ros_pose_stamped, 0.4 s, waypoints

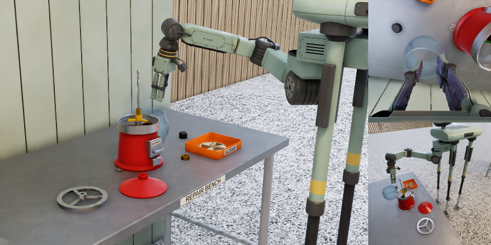R 775 52 203, 19 5 -98, -21 98 0, 30. Base. Camera -368 1381 645, 58 -76 -30, -79 -62 2
pose: {position: {x: 0.7753, y: 0.0522, z: 0.2028}, orientation: {x: -0.106, y: 0.989, z: 0.012, w: 0.098}}
gripper: {position: 0.0297}
base: {forward: 0.0000, left: 0.0000, turn_left: 0.000}

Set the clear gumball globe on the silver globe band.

pose: {position: {x: 0.8428, y: -0.0168, z: 0.1594}, orientation: {x: -0.037, y: 0.999, z: -0.002, w: 0.001}}
base: {forward: -0.0001, left: 0.0000, turn_left: 0.000}
